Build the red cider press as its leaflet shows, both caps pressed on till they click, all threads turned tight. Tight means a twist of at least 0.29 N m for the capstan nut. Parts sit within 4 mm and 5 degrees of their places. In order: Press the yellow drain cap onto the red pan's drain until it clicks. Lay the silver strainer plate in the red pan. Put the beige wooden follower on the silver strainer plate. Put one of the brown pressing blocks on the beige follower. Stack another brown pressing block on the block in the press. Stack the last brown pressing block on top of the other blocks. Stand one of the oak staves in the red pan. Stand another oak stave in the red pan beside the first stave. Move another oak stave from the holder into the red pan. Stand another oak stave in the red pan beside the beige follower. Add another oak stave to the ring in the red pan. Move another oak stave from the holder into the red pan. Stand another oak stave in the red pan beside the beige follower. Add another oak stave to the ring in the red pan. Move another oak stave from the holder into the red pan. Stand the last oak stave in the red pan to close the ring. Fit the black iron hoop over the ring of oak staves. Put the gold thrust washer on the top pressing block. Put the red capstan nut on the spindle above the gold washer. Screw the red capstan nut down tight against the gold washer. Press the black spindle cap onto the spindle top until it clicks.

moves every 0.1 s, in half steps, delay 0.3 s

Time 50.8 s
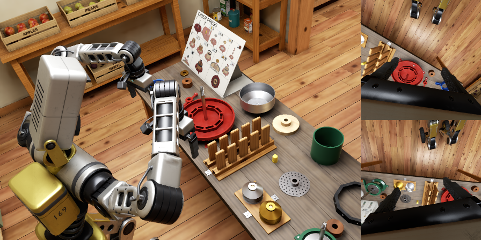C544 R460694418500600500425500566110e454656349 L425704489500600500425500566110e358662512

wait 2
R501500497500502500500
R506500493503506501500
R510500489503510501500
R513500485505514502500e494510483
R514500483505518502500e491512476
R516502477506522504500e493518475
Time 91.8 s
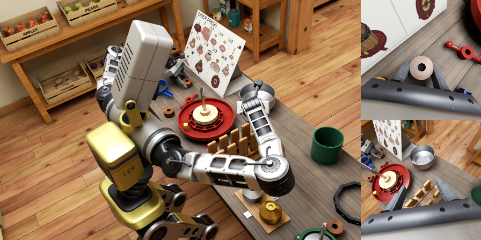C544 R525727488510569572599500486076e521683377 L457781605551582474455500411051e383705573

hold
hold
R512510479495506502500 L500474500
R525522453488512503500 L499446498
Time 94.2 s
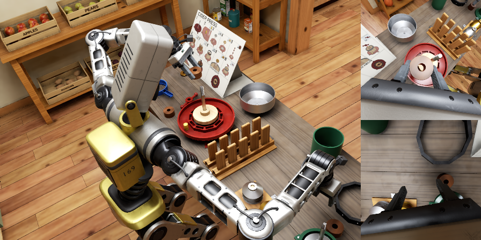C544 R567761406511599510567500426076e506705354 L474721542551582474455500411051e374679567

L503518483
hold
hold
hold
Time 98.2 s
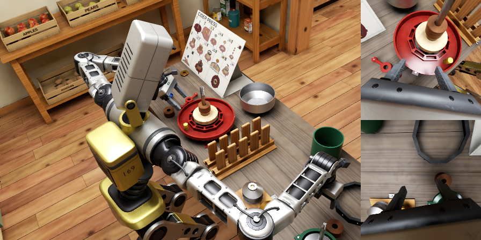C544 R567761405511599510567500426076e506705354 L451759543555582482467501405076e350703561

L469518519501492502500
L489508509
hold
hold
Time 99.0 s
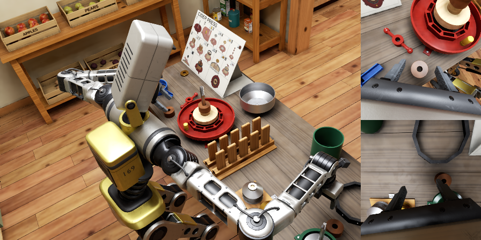C544 R567761405511599510567500426076e506705354 L435768553556582489480501402076e334711547

L499514498498500501500
L497532497e506488508
L497544499e508480514
L500546500e515482519
L500542500e518486520
L500532500e514490516
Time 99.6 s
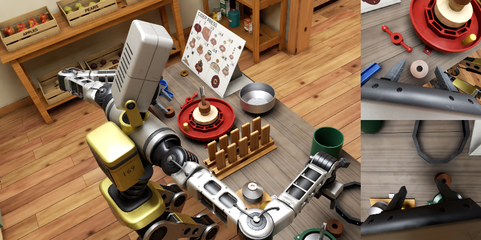C544 R567761405511599510567500426076e506705354 L434771553556582488480500402076e334710548

L500516500
L500504500
hold
L500500500500500500460
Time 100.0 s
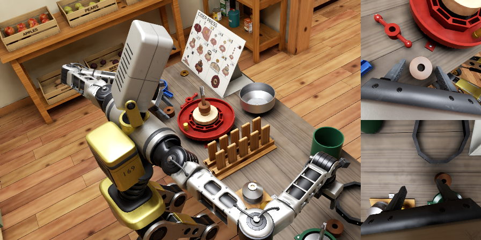C544 R567761405511599509567500426076e506705354 L434780553556582488480500402076e338706552

L500500500500500500460
L500500500500500500460
L500500500500500500490
L500500500500500500490
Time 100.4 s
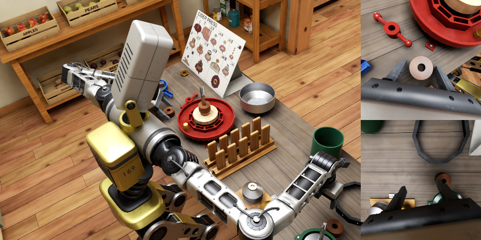C544 R567761405511599510567500426076e506705354 L434781553556582488480500402056e338706552

L500500500500500500490
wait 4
L500474500
L500446500
L502422499
L507406497
L517402490
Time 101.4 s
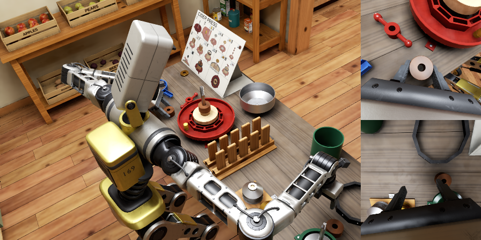C544 R567761405511599509567500426076e506705354 L434779553556582488480500402053e337706551

L529406482
L542412476
L551418472
L558422467
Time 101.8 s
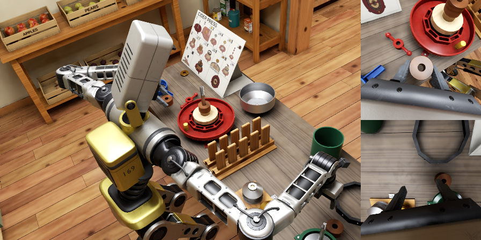C544 R567761405511599510567500426076e506705354 L436759552556582489480500402053e334706548

L559426466
L562428467
L566432466e585450542
L570438461e589444536
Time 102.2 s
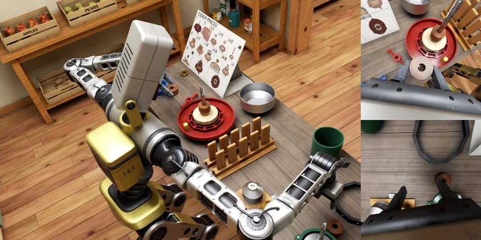C544 R567761405511599509567500426076e506705354 L447741546556582489480500402053e344704558

L573442458
L577452456
L576466459
L558494467
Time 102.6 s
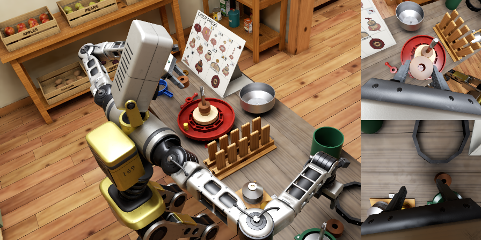C544 R567761405511599509567500426076e506705354 L461725538556582489480500402053e364693568

L533518481
L514518492
hold
hold
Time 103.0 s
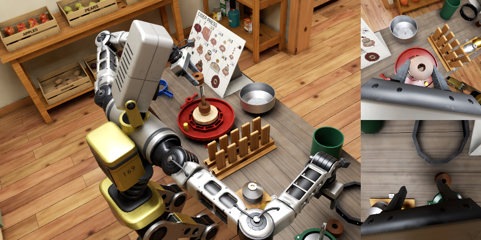C544 R567761405511599509567500426076e506705354 L477719529556582488480500402053e384685570

hold
hold
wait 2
L501512502
L501526502
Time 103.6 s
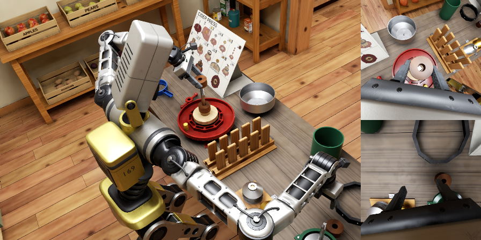C544 R567761405511599510567500426076e506705354 L478721528556582488480500402053e386685571

L500534500
L500540500
L500558500e497514503
L500576500
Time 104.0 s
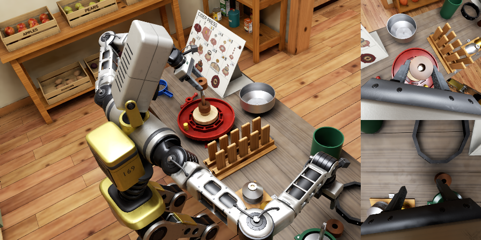C544 R567761405511599510567500426076e506705354 L478725528556582488480500402053e386686571

L500578500
L500572500
L498554501
L498534501
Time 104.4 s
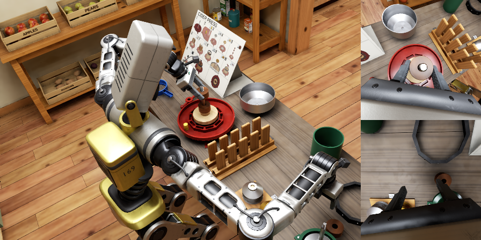C544 R567761405511599510567500426076e506705354 L479739528556582488480500402053e386690572

L500516500
hold
hold
hold
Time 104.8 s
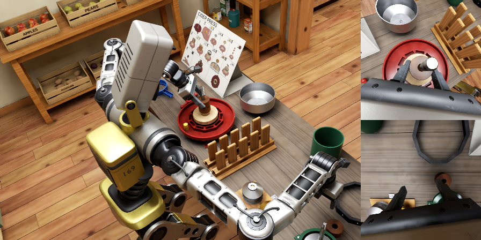C544 R567761405511599510567500426076e506705354 L478749528556582488480500402053e387696573

hold
L500500500
hold
hold
hold
L500500500500500500517
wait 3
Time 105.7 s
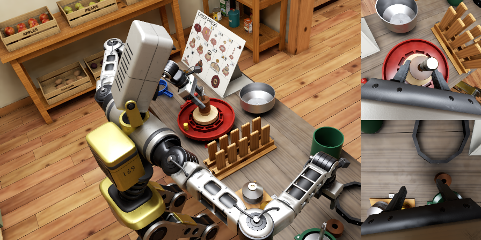C544 R567761405511599510567500426076e506705354 L478749528556582488480500402058e387696573

R500500500500504500500 L492496502
R501500497502512499500 L476488505
R505502496501522497500 L454480510501500502500
R506504493501530497500 L432476520502500508500
R506502493503534497500 L417482529503498516460
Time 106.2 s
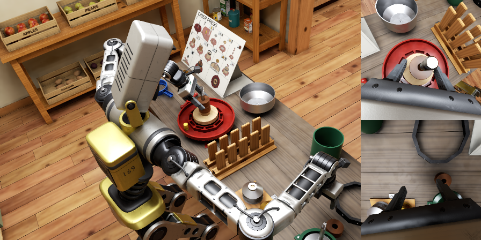C544 R567761405511599509566500425076e506705354 L478749528556582488480500402070e386696573

R505502491502536495500 L411494536505496524500
R507504490500536496500 L410506539505494531500
R507504492501534497500 L413510540504494533500
R507504492503534497500 L415510541504494533500
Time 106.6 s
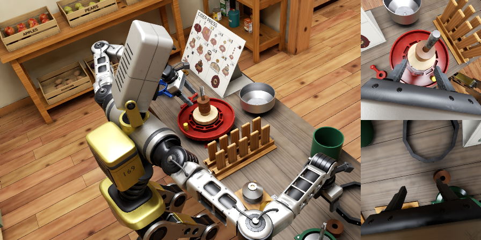C544 R568762404515599508549500413076e505706353 L464744532551585490481500402062e371696570

R505504491502536495500 L417512540506494532500
R507502490500536496500 L416512538506494532500
R507502490500536496500 L416510538504494533500
R505504491498536496500 L424508537503494531500
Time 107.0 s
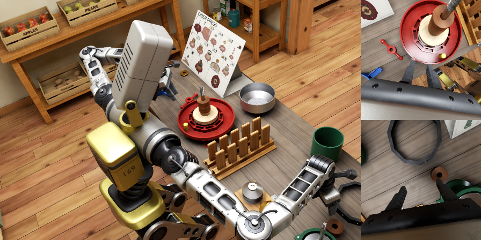C544 R570763402519598505523500403076e504706352 L444746541531595495485499401030e359698566

R505504491498536496500 L440508527503496525500
R507504490500534496500 L461506520501496517500
R504504489500534496500 L483502510502498508500
R505502491498536496500
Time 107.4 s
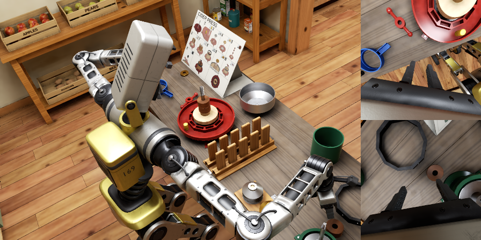C544 R571763400523597499495500400076e504706352 L427748549508600499489499401030e352701563

R505502491498536496500
R504504489498536496500
R504504489498536496500
R506502489497536497500
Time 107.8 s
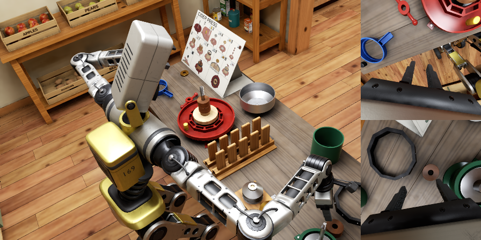C544 R572764398525596492469500405076e506705353 L421749551500600500491500400030e350702562

R504502489497536497500
R502504490498534496500
R504504489497534497500
R504502489497536497500
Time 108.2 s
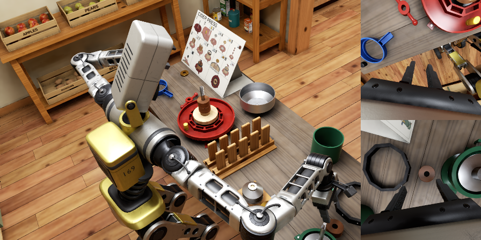C544 R573765395524596483444500417076e508704355 L422749551500600500491500400030e350702562

R503502492497536497500
R502502490497536497500
R502502490497534497500
R502504490497536497500
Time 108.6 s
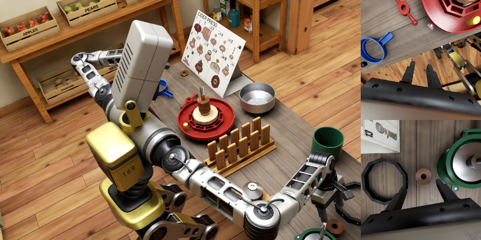C544 R574765393521595475423500436076e511703358 L422749551500600500491500400030e350702562

R503504492495536498500
R502502490496536500500e514486522
R502502490497534499500
R502502490497534499500
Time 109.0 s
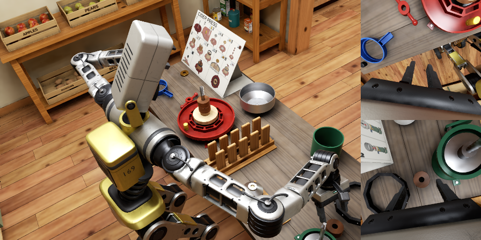C544 R574766391515593467409500459076e514702361 L422749551500600500491500400030e350702562

R500504491496536500500
R501504493496536500500
R501504493496534500500
R500502491496532500500
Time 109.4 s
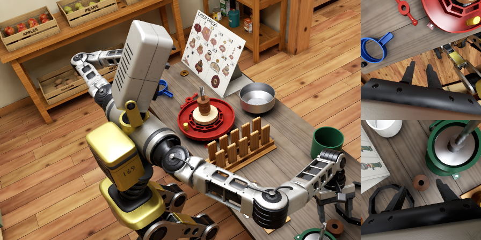C544 R575767389506592462401500486076e517700365 L422749551500600500491500400030e350702562

R499502494496526500500
R500502496498518501500
hold
hold
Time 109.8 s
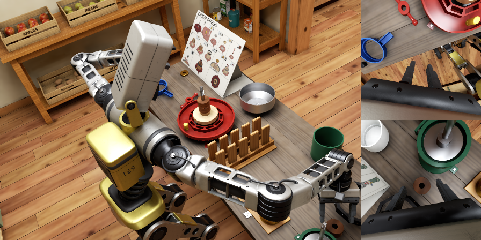C544 R575767387495591459401500512076e520699370 L422749551500600500491500400030e350702562

hold
hold
hold
hold
hold
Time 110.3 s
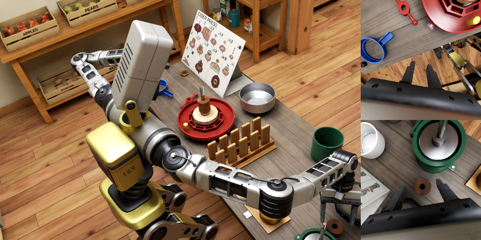C544 R575768387492591458402500520076e521699371 L422749551500600500491500400030e350702562

R499516503
R499534503
R501546502
R501548502
R500542500
R500534500
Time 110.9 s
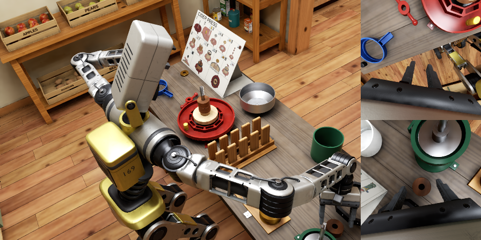C544 R575772387491591458402500520076e522700372 L422749551500600500491500400030e350702562

R500518500
hold
hold
R500500500500500500460
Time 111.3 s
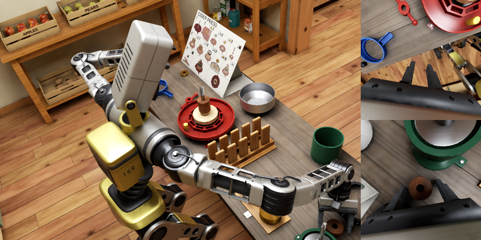C544 R575781387491590458402500520076e523702375 L422749551500600500491500400030e350702562

R500500500500500500460
R501500502500500500460
R501500502500500500490
R500500500500500500490
R500500500500500500490
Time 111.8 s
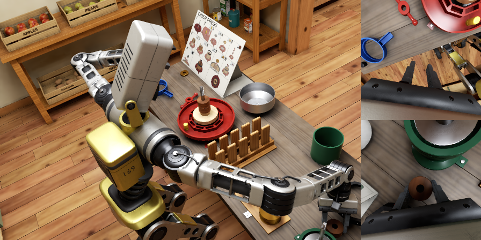C544 R575781387491591458402500520050e523703375 L422749551500600500491500400030e350702562

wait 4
R500472500
R496442502
R483428516500492500500
R467428533500482500500
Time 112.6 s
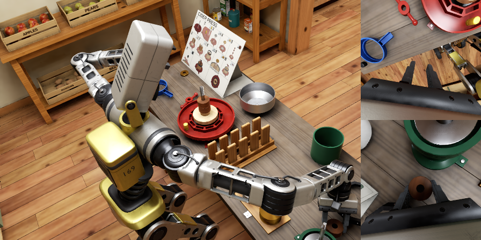C544 R575781387491590458402500520050e524703375 L422749551500600500491500400030e350702562

R447442553500474500500
R435460565500468500500
R431468571499466503500
R432470573499464503500
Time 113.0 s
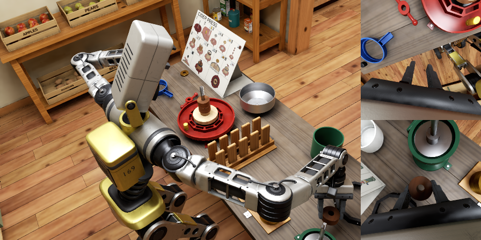C544 R570765392496591458401501511050e520700369 L422749551500600500491500400030e350702562

R431472575501464502500
R432472577501464502500
R435472578499464503500
R435472580501464502500e524476542
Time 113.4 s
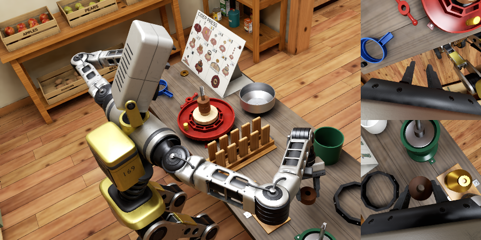C544 R555758408508590458401501484050e518699367 L422749551500600500491500400030e350702562

R435472580500464500500e526470552
R435472580500464500500e526468563
R436472582501464502500e525468570
R439470583499464503500e523464580
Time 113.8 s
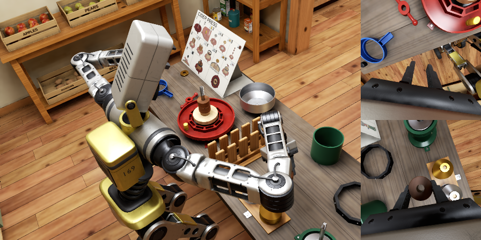C544 R540751425519591462410501457050e522695373 L422749552500600500491500400030e350702562

R440470585501464502500e514448588
R441472586501464502500e503434593
R442472586501464502500e491434596
R445470587500464500500
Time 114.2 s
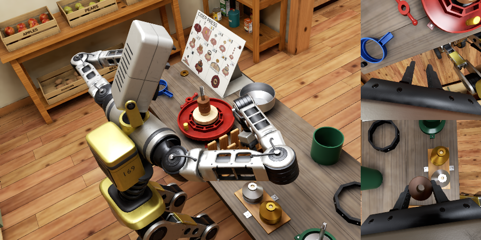C544 R526745444529590468425500434050e528688389 L422749551500600500491500400030e350702562

R446470588500464500500
R445470591501464502500
R445472591501464502500
R447472590501464502500
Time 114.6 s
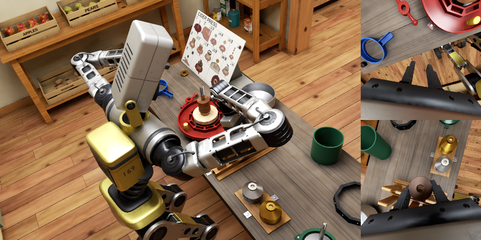C544 R514738463537590477447500415050e527674410 L422749551500600500491500400030e350702562

R449470591502464499500e464478576
R449470591502464499500e461480573
R450470593500464500500e461488568
R453470594501464502500e459492565
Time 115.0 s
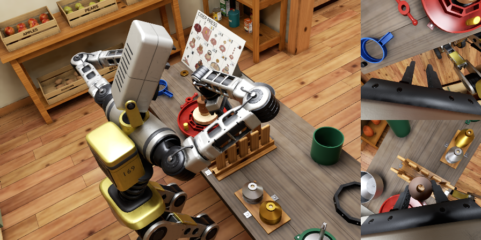C544 R501732483540591487472499404050e522670430 L422749551500600500491500400030e350702562

R453470594503464501500
R453470594502464499500
R454474596502464499500
R456480592502466499500
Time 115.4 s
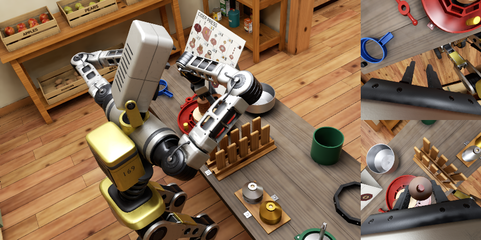C544 R490725504542591499499499400050e512666446 L422749552500600500491500400030e350702562

R467496572500472500500
R479512549500480500500
R491512524
hold
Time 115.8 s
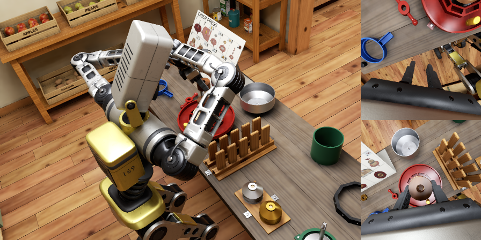C544 R480720524541591510525499403050e501666459 L422749552500600500491500400030e350702562

hold
hold
hold
R500500500
